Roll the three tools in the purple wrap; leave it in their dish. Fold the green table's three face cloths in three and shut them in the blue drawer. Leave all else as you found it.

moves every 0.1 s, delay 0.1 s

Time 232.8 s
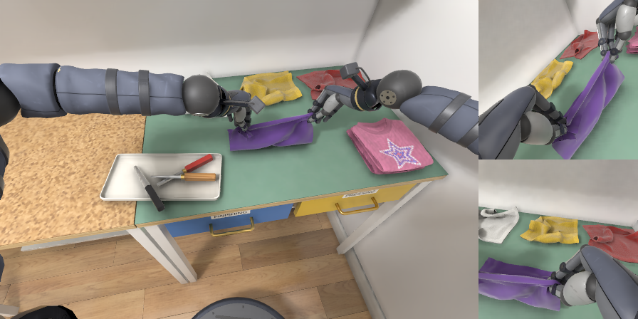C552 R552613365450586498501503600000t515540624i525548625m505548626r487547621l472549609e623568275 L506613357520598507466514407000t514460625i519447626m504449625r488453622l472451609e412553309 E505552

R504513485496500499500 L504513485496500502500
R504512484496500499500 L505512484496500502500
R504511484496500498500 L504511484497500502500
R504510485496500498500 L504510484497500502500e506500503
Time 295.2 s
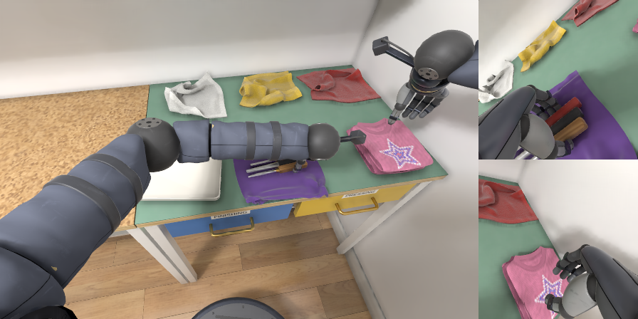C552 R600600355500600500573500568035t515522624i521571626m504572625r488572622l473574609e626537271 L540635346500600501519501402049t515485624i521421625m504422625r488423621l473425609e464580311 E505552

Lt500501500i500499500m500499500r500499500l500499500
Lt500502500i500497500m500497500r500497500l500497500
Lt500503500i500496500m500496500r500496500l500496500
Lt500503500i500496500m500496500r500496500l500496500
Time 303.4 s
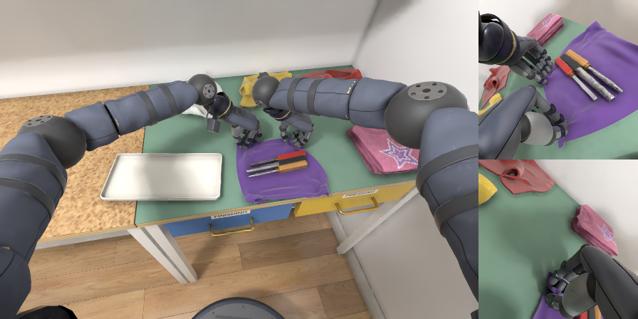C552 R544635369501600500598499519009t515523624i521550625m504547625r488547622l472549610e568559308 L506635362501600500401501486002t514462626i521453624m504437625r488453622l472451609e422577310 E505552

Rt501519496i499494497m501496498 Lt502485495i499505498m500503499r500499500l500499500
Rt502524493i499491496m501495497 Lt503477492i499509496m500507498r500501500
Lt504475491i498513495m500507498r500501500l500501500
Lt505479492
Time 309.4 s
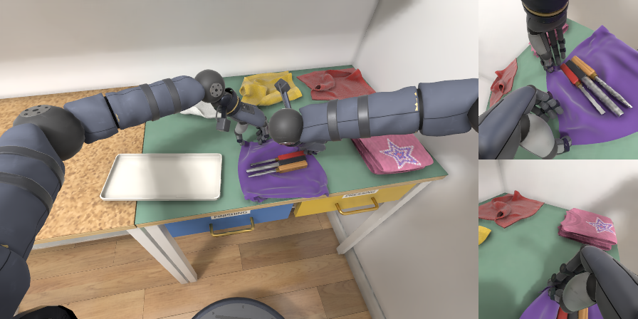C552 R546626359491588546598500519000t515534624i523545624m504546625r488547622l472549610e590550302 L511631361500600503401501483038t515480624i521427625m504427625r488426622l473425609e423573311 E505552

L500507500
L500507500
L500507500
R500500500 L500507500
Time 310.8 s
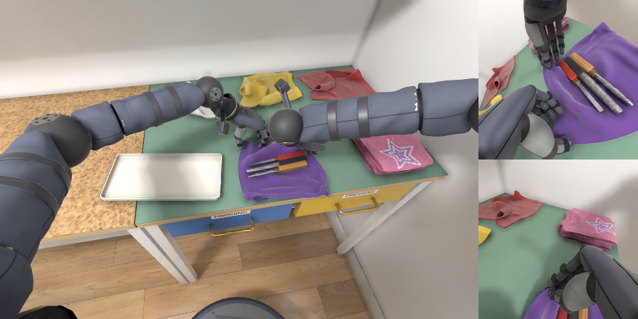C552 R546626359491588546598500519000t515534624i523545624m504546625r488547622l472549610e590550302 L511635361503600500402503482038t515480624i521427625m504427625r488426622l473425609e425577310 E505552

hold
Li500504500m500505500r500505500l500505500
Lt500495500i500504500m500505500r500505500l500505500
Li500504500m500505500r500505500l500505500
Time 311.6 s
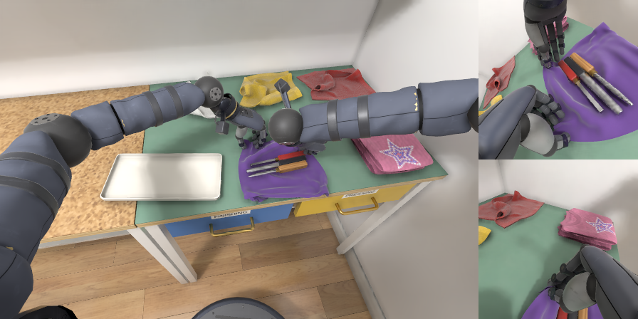C552 R546626359491588546598500519000t515534624i523545624m504546625r488547622l472549610e590550302 L511635361503600500402503482020t515473625i521437625m504440625r488439622l473438609e425577310 E505552

Lt500493500i500504501m500505500r500505500l500505500
Lt500493500i500505500m500505500r500506500l500505500
Lt500492499i500507499m500506499r500506500l500505500
Lt500492499i500507499m500506499r500506500l500505500
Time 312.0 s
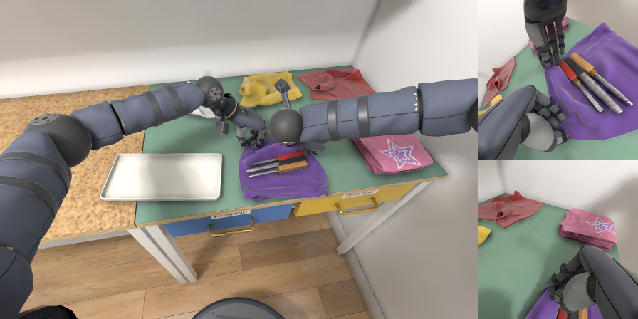C552 R546626359491588546598500519000t515534624i523545624m504546625r488547622l472549610e590550302 L511635361503600500402503482007t515467625i521443626m504446625r488446622l473444609e424577310 E505552

Lt500492499i500506500m500505500r500506500l500505500
Li500505500m500504500l500505500
Lt500494499i500505499m500504500r500503499l500504500
Lt500494500i500505499
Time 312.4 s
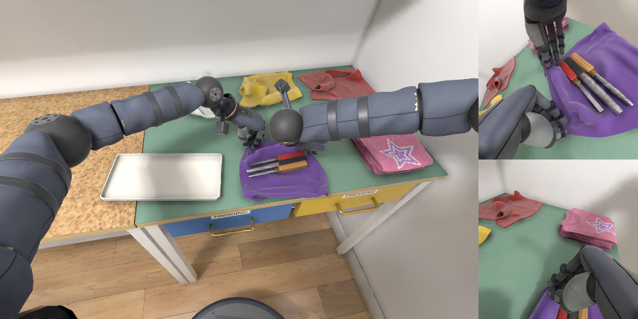C552 R546626359491588546598500519000t515534624i523545624m504546625r488547622l472549610e590550302 L511635361503600500402503482000t514462625i522449626m504451626r488452622l472450609e424577310 E505552

Lt501493500
Lt501493498i499503499m501503499
Lt502485494i498508497m501505497
Lt502478490i498512495m501507496
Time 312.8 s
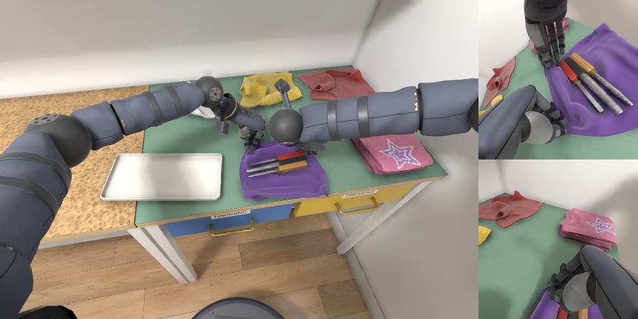C552 R546626359491588546598500519000t515534624i523545624m504546625r488547622l472549610e590550302 L511635361503600500402503482000t515461625i521450626m504452626r488453621l473451609e424577310 E505552

Lt503476490i498513495m501507496
hold
hold
Li501512495
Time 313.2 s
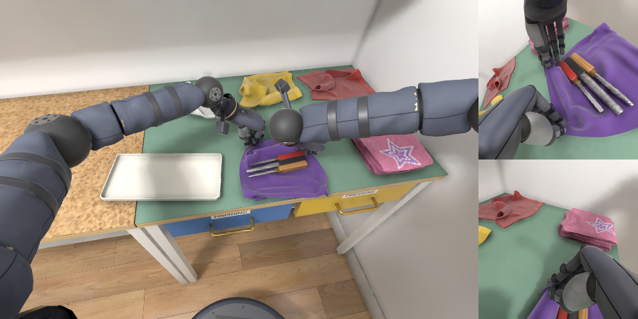C552 R546626359491588546598500519000t515534624i523545624m504546625r488547622l472549610e590550302 L511635361503600501402503482000t514460625i518451625m505451626r488453621l473451609e424577310 E505552

hold
hold
hold
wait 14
L500500499e500497501
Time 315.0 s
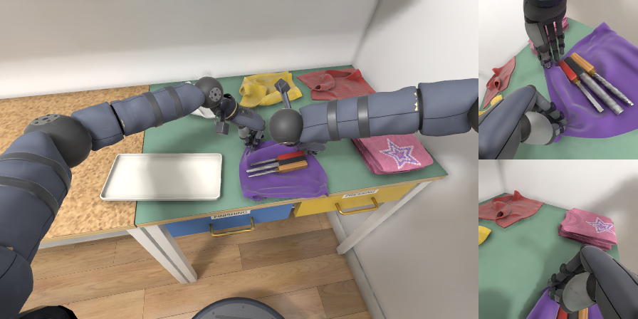C552 R546626359491588546598500519000t515534624i523545624m504546625r488547622l472549610e590550302 L511635361503600501402503482000t514456624i522450626m505453625r488453621l473451609e424577310 E505552

L500497499e499495501
L500495498501500500500e498496501
L500494498502500501500e496494500
L500494498503500501500
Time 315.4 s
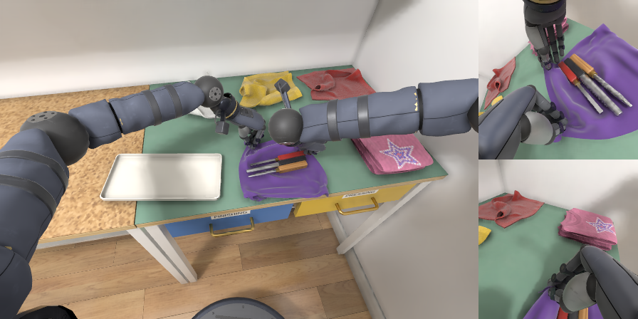C552 R546626359491588546598500519000t515534624i523545624m504546625r488547622l472549610e590550302 L511634361502600502402503482000t515455623i522449626m505453625r488453621l473451609e423575310 E505552

L501495497505500502500
L501495496506500502500
L501495496505500502500
L500497497503500501500t501494498i499504498m499499499r500496500l500496500
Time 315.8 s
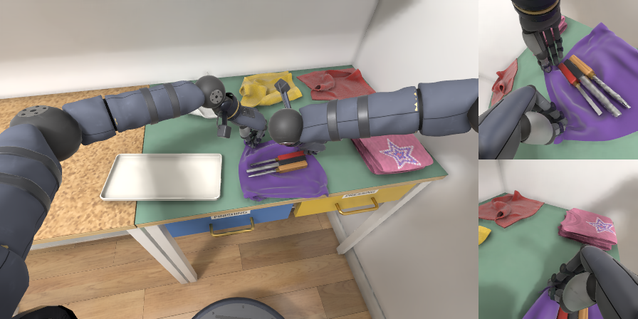C552 R546626359491588546598500519000t515534624i523545624m504546625r488547622l472549610e590550302 L511632360500600509402501482000t515455623i522449626m505453625r488453621l473451609e422573311 E505552

hold
Lt501492497i499506497
Lt502489496i499509497m500502499
Lt501495498i499505498m500500499
Lt501500500i499503499m500499500
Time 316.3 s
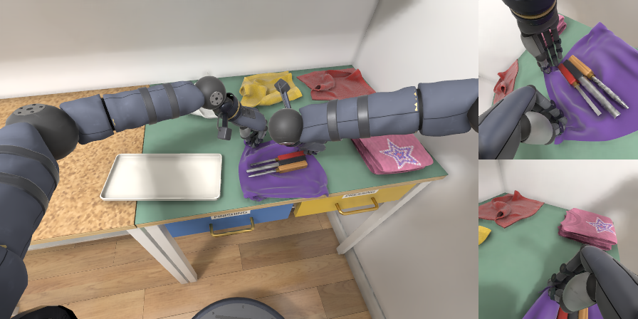C552 R546626359491588546598500519000t515534624i523545624m504546625r488547622l472549610e590550302 L511631359499599510402501483000t514455623i521447626m504451625r488449621l473447609e421572310 E505552

Li500503499
Lt501499499
Lt500501499i500502499m500498500r500498501l499498500
L500499500t500511501i500491501m500491501r500490501l498490501
L500497500t500523502i501478502m499480502r500479501l499482501
L500496500t500525501i500478500m500478501r500477500l500480500
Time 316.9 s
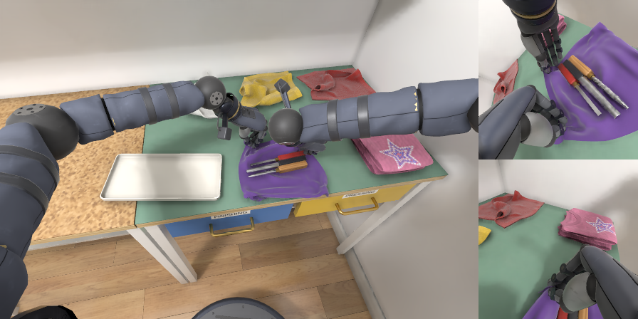C552 R546626359491588546598500519000t515534624i523545624m504546625r488547622l472549610e590550302 L511631359499599510402501483004t514462624i522443627m503444625r487443622l471441610e421572310 E505552

L500496500i499485498m501487499r500485499
L500497501m501492499l501491499
L500497501
L500497500t501500500i499500500r500499500
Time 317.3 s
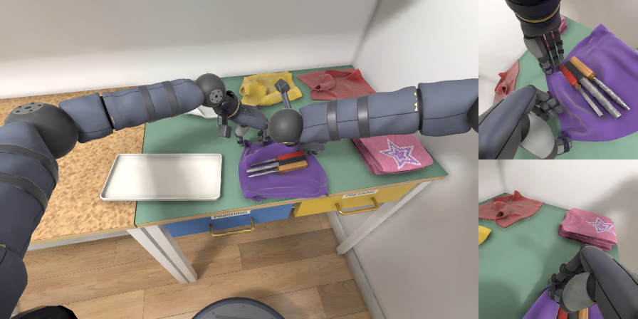C552 R546626359491588546598500519000t515534624i523545624m504546625r488547622l472549610e590550302 L511630360499599510402501483044t514483624i521423625m504425625r487424621l472422610e421572311 E505552

L500496500
L500496500i500501500
L500497500
L500498500
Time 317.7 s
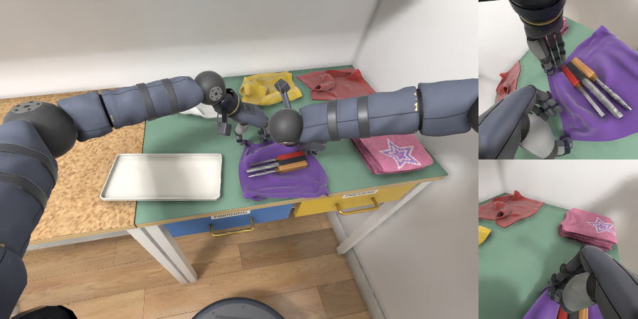C552 R546626359491588546598500519000t515534624i523545624m504546625r488547622l472549610e590550302 L511628360499599510402501483044t515483624i521424625m504424625r487423621l472421609e421571311 E505552

L499498500
hold
L500499500
hold
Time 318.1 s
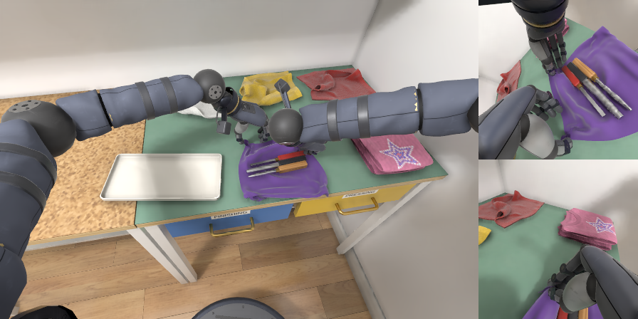C552 R546626359491588546598500519000t515534624i523545624m504546625r488547622l472549610e590550302 L511628360499599510402501483044t515483624i521424625m504424625r487423621l472421609e421571311 E505552

L500500500500500501500
hold
hold
R500500500500500503500 L500500501499493499500t500499500m500501500r500504500l500504500
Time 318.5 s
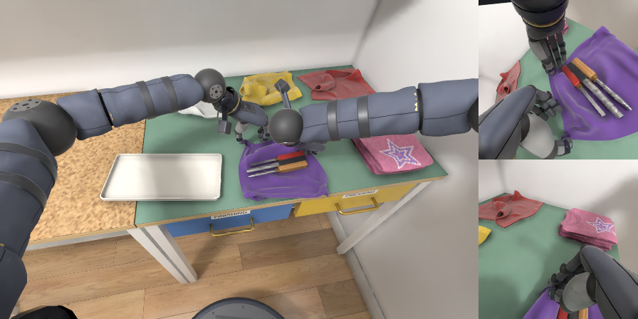C552 R546626359491588546598500519000t515534624i523545624m504546625r488547622l472549610e590550302 L511628360499599510402500483044t515483624i521424625m504424625r487423621l472421609e421570311 E505552

R501500500499500506500 L499500502499487499500t500493500i500503500m500502500
R501500500498500507500 L499500502499484499500t500497500m500503500l500502500
R501499500498500507500 L499500503499484499500t500495500i500503500l500501500
R501499500499500507500 L498500503499484499500t501488498i500507499m500505499e497494500
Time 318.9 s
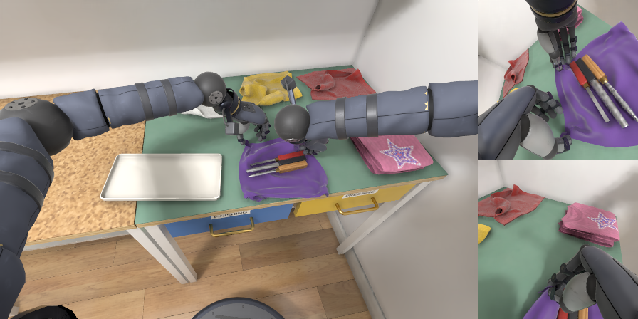C552 R546626359483588544598510519000t515534624i523545624m504546625r488547622l472549610e594550300 L510628361498600508408501461037t515478624i521427625m504427625r487427621l472424609e420569311 E505552

R501500500499500507500 L498500503499484499500t500497500i500502500m500501500
R501500500499500507500 L499500502498484499500t500504500i500499500
R501500500499500507500 L499500502498484499500
R501500500498500507500 L499501502499484499500
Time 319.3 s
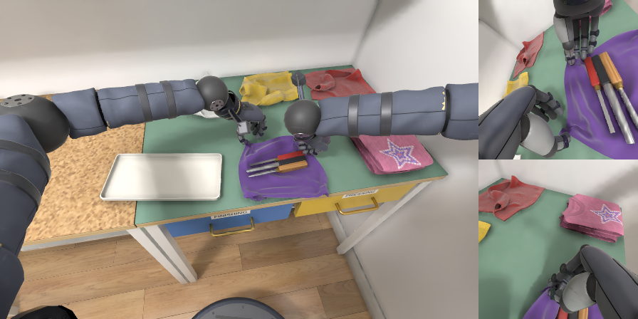C552 R546626359474586543596520518000t515534624i523545624m504546625r488547622l472549610e599551298 L510628362498600505420502440034t515477624i521428625m504428625r487427621l472425609e419568311 E505552

R501500500498500507500 L499501502499483499500
R501500500499500507500 L499501502499483499500
R501500500499500507500 L499501503499484499500
R501501500498500507500 L498502503499484499500e504501501
